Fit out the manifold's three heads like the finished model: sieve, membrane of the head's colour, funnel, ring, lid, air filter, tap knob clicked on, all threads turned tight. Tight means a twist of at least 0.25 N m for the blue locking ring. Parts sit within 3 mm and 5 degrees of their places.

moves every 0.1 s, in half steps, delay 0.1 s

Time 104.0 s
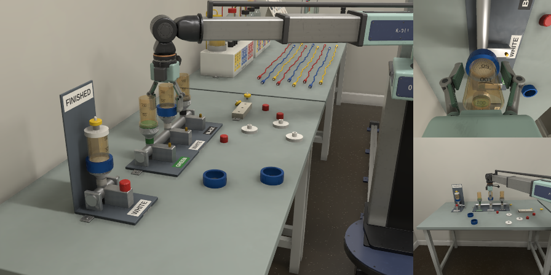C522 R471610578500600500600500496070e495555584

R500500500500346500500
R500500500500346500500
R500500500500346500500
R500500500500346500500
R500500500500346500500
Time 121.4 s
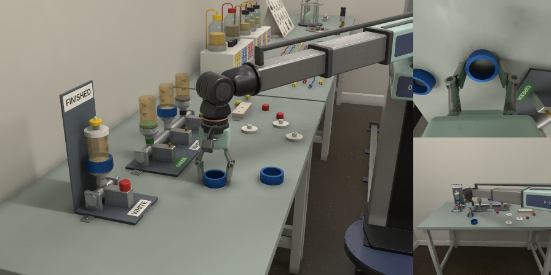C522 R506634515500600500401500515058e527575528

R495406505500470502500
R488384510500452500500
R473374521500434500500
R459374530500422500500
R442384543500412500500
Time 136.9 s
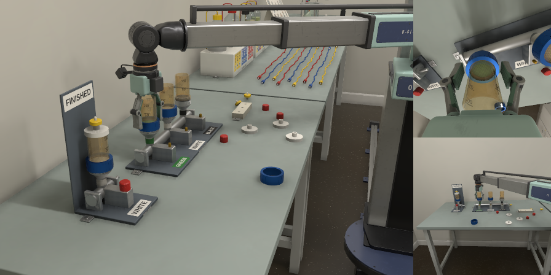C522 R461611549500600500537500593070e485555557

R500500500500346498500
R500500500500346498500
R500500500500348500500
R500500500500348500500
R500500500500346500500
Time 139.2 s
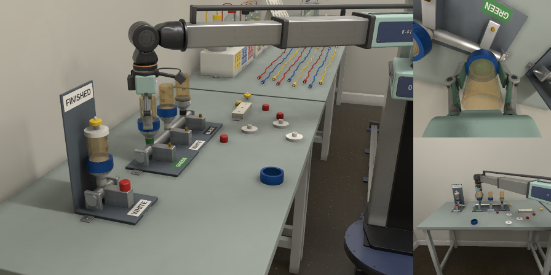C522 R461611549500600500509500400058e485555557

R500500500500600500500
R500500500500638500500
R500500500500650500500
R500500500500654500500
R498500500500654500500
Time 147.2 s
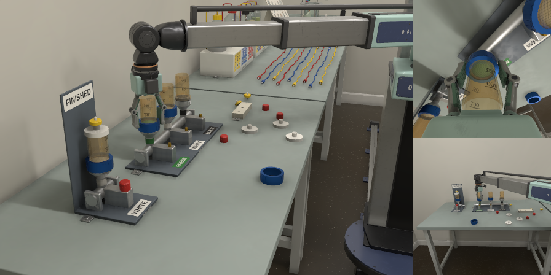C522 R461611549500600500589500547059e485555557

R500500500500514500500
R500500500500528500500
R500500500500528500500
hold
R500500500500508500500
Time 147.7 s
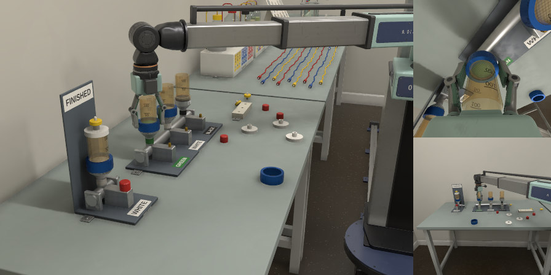C522 R461611549500600500593500537059e485555557

hold
hold
hold
R500500498500510500490
R500500498500516500500
R500500500500516500500
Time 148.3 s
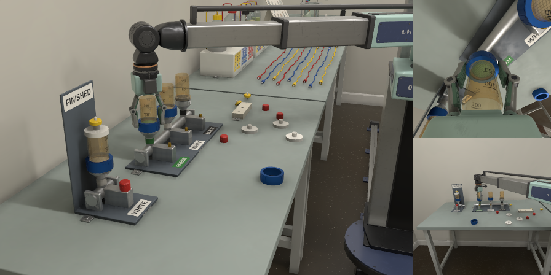C522 R461611549500600500594500534059e485555557

hold
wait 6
R500502502
hold
hold
R500502502500510500500
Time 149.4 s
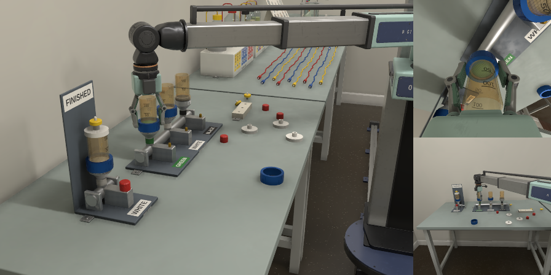C522 R461611549500600500596500529058e485555557

R500502502500516500500
hold
R500502500500510500500
hold
hold
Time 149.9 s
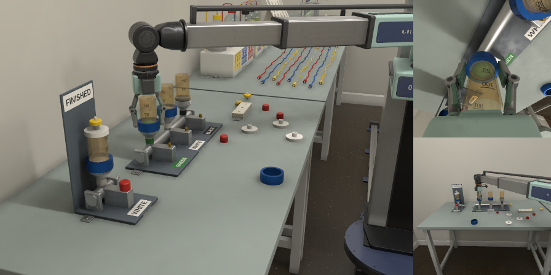C522 R461611550500600500597500523058e485555558

hold
R498502498500502500513
R496502497
hold
hold
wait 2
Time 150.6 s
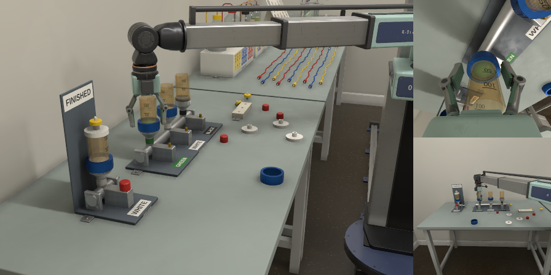C522 R461611549500600500598500522071e484555557

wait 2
R500474500
R500442500
R500402500
R502376498500498500500
R516380493500484500500
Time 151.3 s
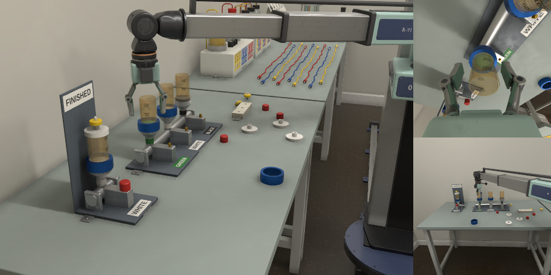C522 R461598549500600500597500522071e484543557

R536402485500468500508
R573450474500442500500
R606494462500418500500
R628532454500396500500
R634552452500380500500
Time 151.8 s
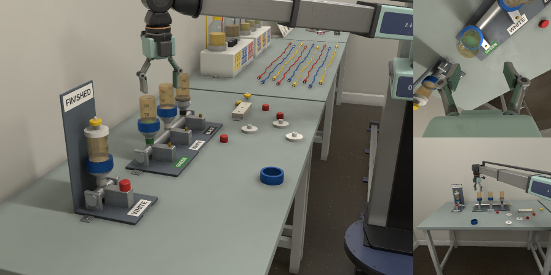C522 R477588544500600500578500562079e500534553

R630562453500370500500
R626564454500366500500
R621562457500366500500
R619558457500366500500
R619560457500366498500
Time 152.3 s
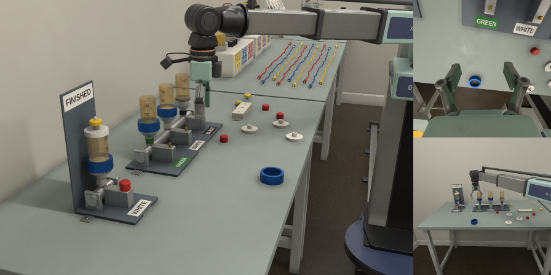C522 R503601534499600500494500600079e526546545

R621560455500366498500
R626562454500366500500
R630566453500368500500
R628572454500378500500
R619578457500394500500
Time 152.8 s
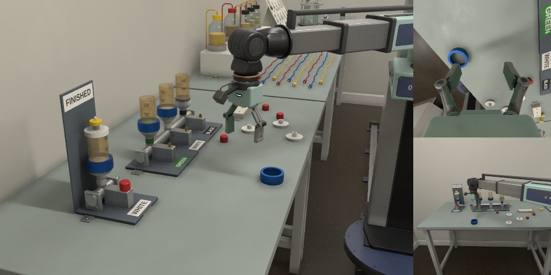C522 R530614524499600500414500552079e551558538

R590576469500420500500
R557564479500446500500
R527542489500470498500
hold
hold
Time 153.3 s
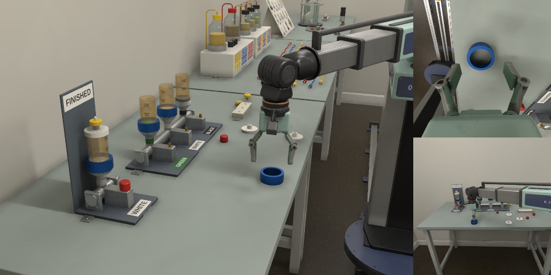C522 R542627520500600500401500514079e563569534

hold
hold
R500520500500502500500
R500538498
R501548496
R501542496500502500500
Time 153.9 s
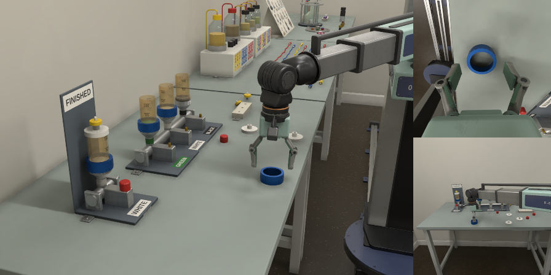C522 R542631519500600500401500515079e563573534

R501526496
R500512498
hold
R500502500
R500502500500500500475
hold
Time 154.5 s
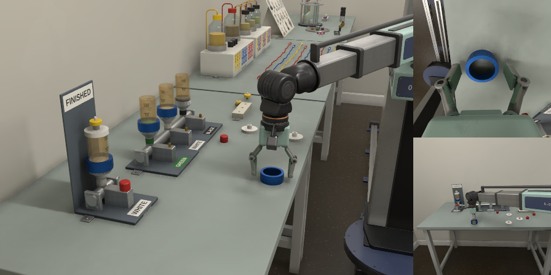C522 R543635519500600500401500515079e563576534

hold
hold
hold
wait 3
R497474504500496500500
R491448513500492500500
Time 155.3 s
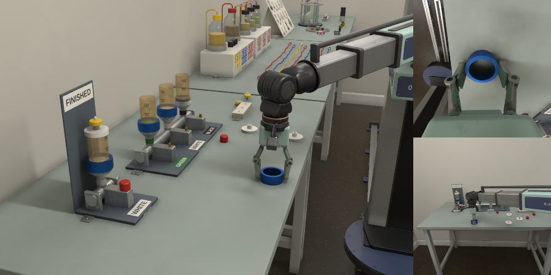C522 R543634519500600500401500515059e562575534

R474424538498484500500
R456416565500474500500
R439422588500464500500
R433428599500456500500
R430436604500452500500
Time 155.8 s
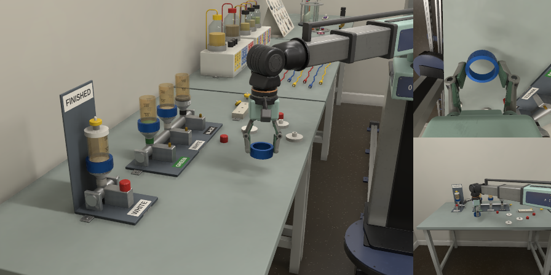C522 R533618532500600500400500495058e555561545

R428438606500448500500
R428438606502444500500
R428438606502442502500
R427440608502440502500
R427440608500438500500
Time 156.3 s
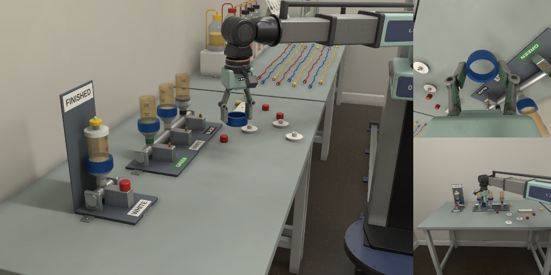C522 R518605554500600500410500456058e541550564

R427440608500436500500
R428438606500436500500
R428438606502438500500
R428438606502440500500
R428440606502442500500
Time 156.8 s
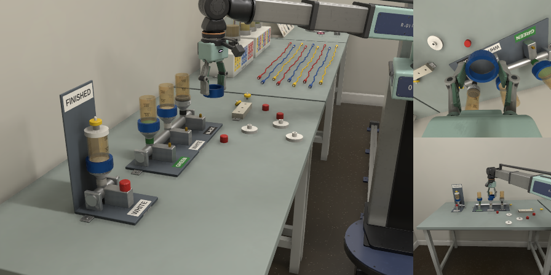C522 R503592577500600500439500421058e526538584

R428440606500444500500
R427442608500448500500
R427448608500452500500
R430468602500458500500
R436494593500466500500
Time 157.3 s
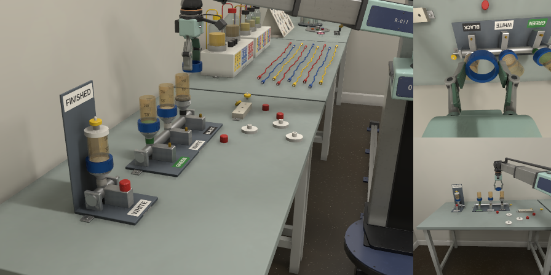C522 R487580600500600499472500404058e511528603

R454526566500474500500
R474544540502484502500
R491538514502492502500
hold
R500508500500498500500
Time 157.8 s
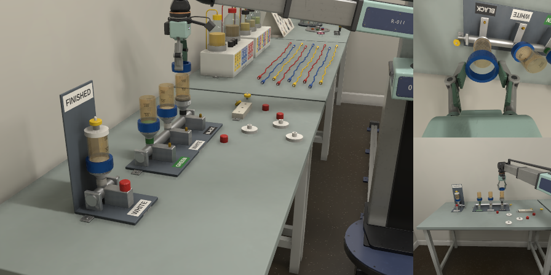C522 R481586609500600500484500401058e506533611

hold
hold
hold
R500504498
R500510498
R500516498
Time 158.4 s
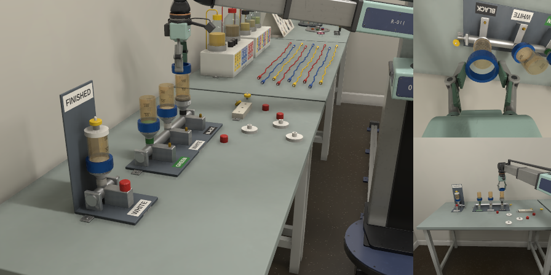C522 R481587608500600500485500401058e506534611

R500522500
R500528500
R500538500
R500552500
R500562500
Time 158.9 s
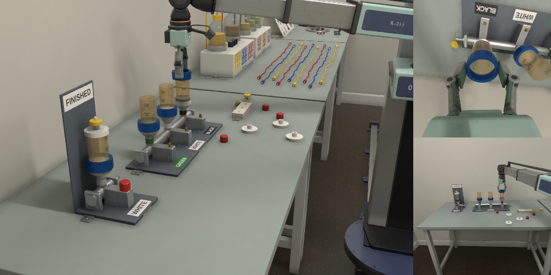C522 R481594608500600500485500401058e506540611

R500568500
R500566500
R500558500
R500544500
R500532500
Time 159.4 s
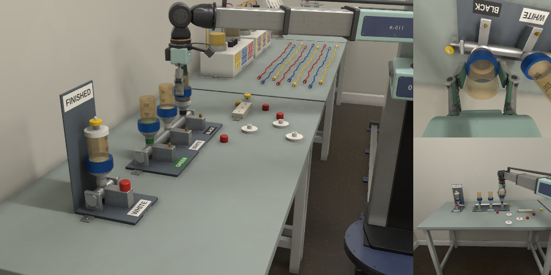C522 R481607608500600500485500401058e506552611

R500524500
R500514500
hold
hold
R496504499502550500500
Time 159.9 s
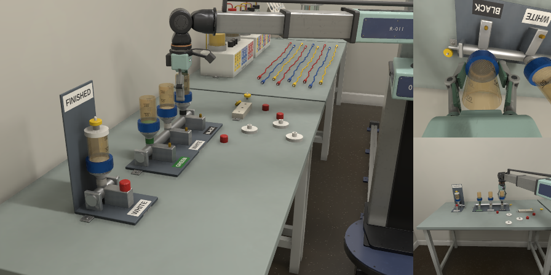C522 R482610608500600500485500401058e506554611

R496504499502600500500
R496504499500640500500
R496504501500650502500
R496504501500654502500
R496504501500654502500
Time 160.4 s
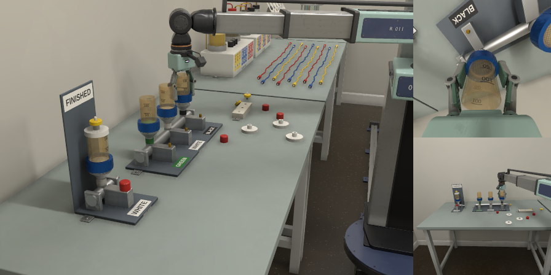C522 R482610608500600500414500449058e506554610

R496504501500656502500
R496504501500656502500
R496504501500656500500
R496504501500656500500
R496504501502654500500
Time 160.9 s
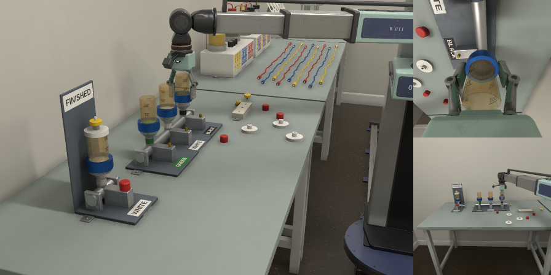C522 R482610608500600500417501555058e506554611

R496504501502654500500
R496504501502654500500
R496504501500656502500
R496504501500656502500
R496504501500656502500
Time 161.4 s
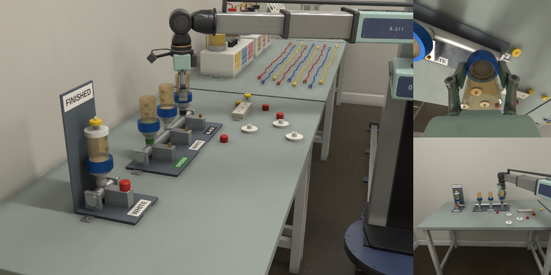C522 R482610608500600500513500599058e506554611

R496504501500656500500
R498504502500656500500
R498504502500656500500
R498504502502654500500
R498504502502654500500
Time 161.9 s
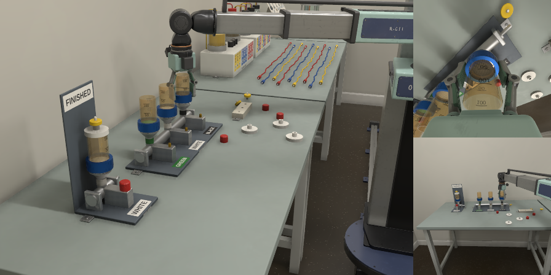C522 R482610608500600500595500531058e506554611

R498504500502654500500
R498504500500656500500
R496502499500656502500
R496502499500656502500
R496504499500648500511
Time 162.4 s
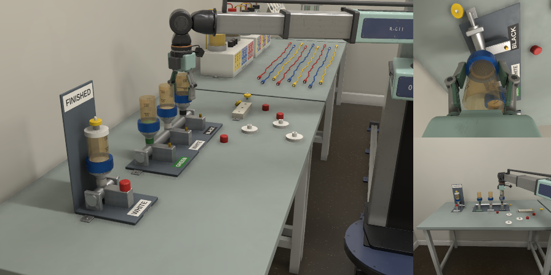C522 R482610608500600500569500427058e506554611

R496502499500606500500
R496502499500560500500
hold
hold
hold
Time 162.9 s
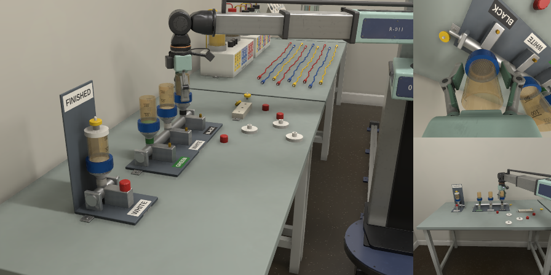C522 R481610608500600500528500404070e506555611

hold
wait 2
R500500500500450500500
R500500500500400500500
R500500502500362500500
R500500502500350500500
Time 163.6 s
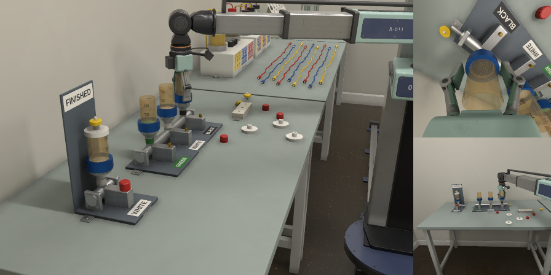C522 R481610608500600500558500418070e506555610

R500500502500346500500
R500500500500346500500
R500500500500346500500
R500500500500346500500
R500500500500346500500
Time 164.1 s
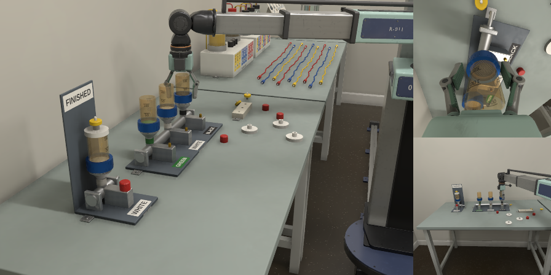C522 R481610608500600500599500516070e506555610

R500500500500346500500
R500502500500346500500
R500502500500346500500
R500500500500348500500
R500500500500348500500
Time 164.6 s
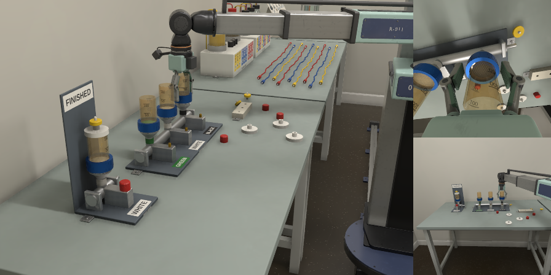C522 R481611608500600500528500596070e506555611

R500500500500346500500
R500500500500346498500
R500500500500346498500
R500500500500346500500
R500500500500346500500
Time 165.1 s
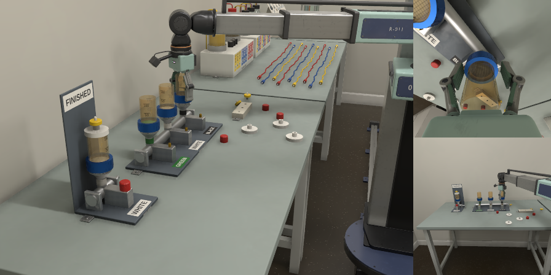C522 R481611608500600500426500567070e506555611

R500500500500346500500
R500500500500346500500
R500500500500346500500
R500500500500346500500
R500500500500348500500
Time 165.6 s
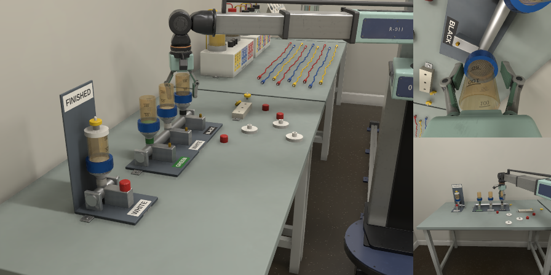C522 R481611608500600500407500462070e506555611

R500500500500348500500
R500500500500354500484
R500500500500394500500
R500500500500442500500
hold
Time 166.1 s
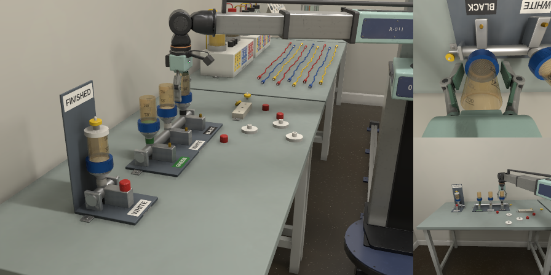C522 R481611608500600500480500402061e506555610

hold
hold
hold
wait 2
R500500500500550500500
R500500500500600500500
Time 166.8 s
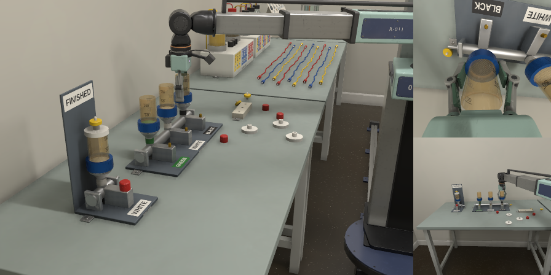C522 R481610608500600500479500402058e506555611

R500500500500638500500
R500500500500650500500
R498500500500652500500
R498500498500654500500
R498500498500654500500
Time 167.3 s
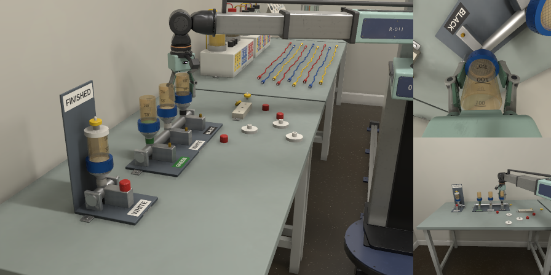C522 R481611609500600500405500470058e506555611

R496500497500654500500
R496500497500654500500
R495500497500654500500
R495500497500654502500
R493500496500654502500
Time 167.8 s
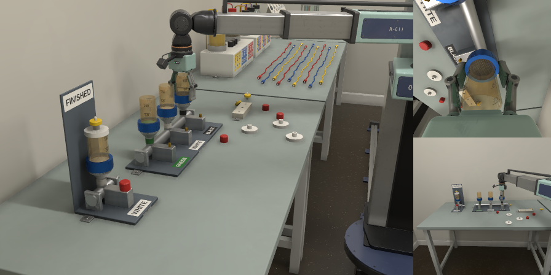C522 R482611609501600500432500573058e506555611

R492500498500654502500
R492500498502654502500
R492500500502654502500
R492500500502654502500
R492500500502654502500
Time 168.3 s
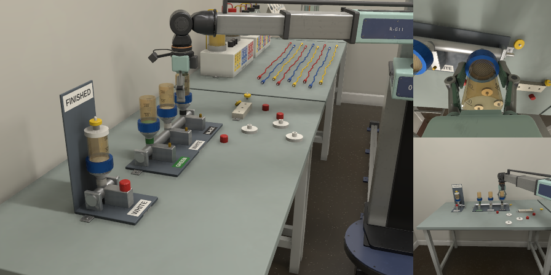C522 R482611608500600500536500593059e506555610

R494500501500654502500
R496500501500654500500
R496500501500654500500
R496500501500654500500
R496500501502654500500
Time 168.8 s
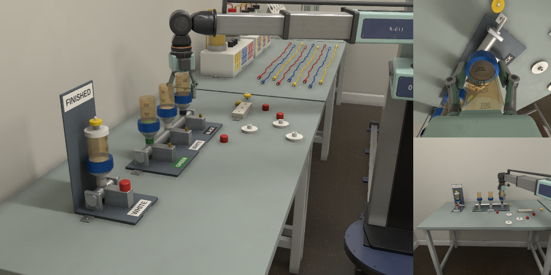C522 R482611608500600500600500508058e506555611

R496500501502654500500
R496500501502654500500
R496500501500654500500
R496500501500646500512
R496500501500604500500
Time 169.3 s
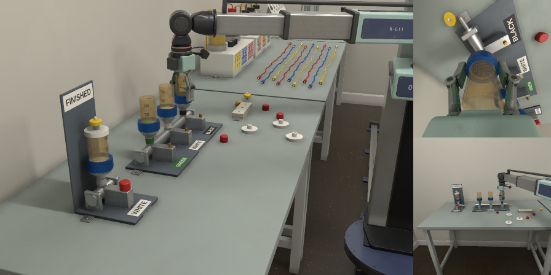C522 R482611608500600500551500414058e506555611

R496500501500558500500
hold
hold
hold
hold
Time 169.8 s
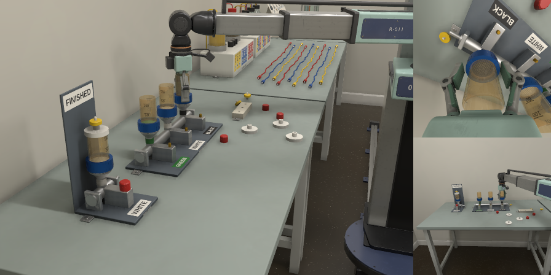C522 R481611609500600500528500404070e506555611

hold
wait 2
R500500500500450500500
R500500500500400500500
R500500500500362500500
R500500500500350500500
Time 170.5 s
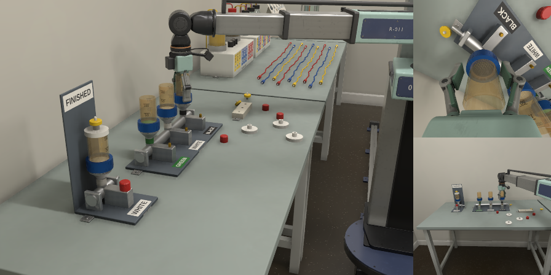C522 R481611609500600500558500418070e506555611

R500500500500348500500
R500500500500346500500
R500500500500346500500
R500500500500346500500
R500500500500346500500
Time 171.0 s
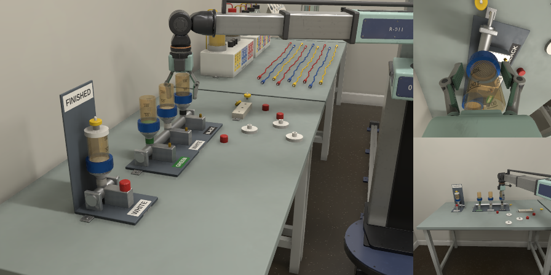C522 R481611608500600500599500516070e506555611

R500500500500346500500
R500500500500346500500
R500500500500346500500
R500500500500346500500
R500500500500346500500
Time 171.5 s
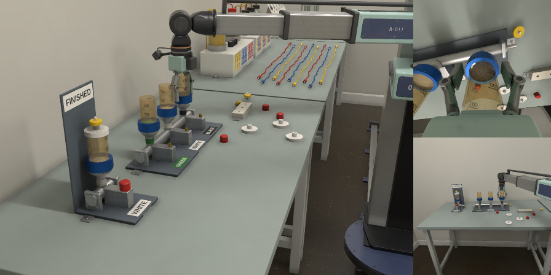C522 R481611608500600500528500596070e506555611

R500500500500346498500
R500500500500348498500
R500500500500348500500
R500500500500346500500
R500500500500346500500
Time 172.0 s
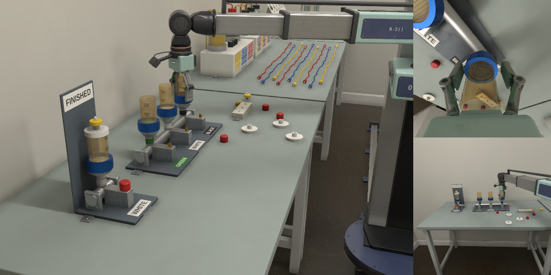C522 R481611608500600500426500567070e506555611

R500500500500346500500
R500500500500346500500
R500500500500346500500
R500500500500346500500
R500500500500346500500
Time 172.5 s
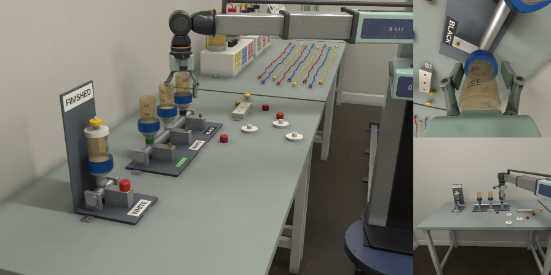C522 R481611609500600500407500462070e506555611

R500500500500346500500
R500500500500354500483
R500500500500396500500
R500500500500442500500
hold
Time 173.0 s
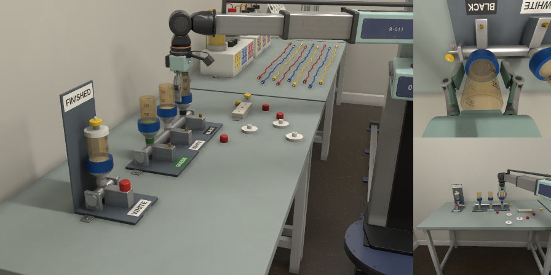C522 R481611608500600500480500402059e506555611

R500500500
hold
hold
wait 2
R500500500500550500500
R500500500500600500500
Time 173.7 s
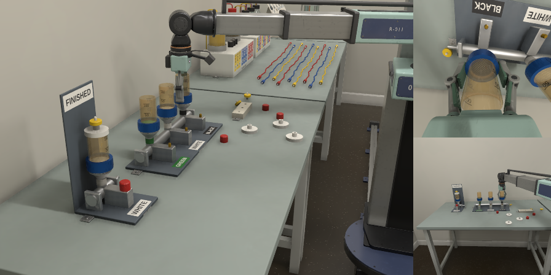C522 R481611608500600500480500402058e506555611

R500500500500640500500
R500500500500650500500
R500500500500652500500
R498500498500654500500
R498500498500654500500
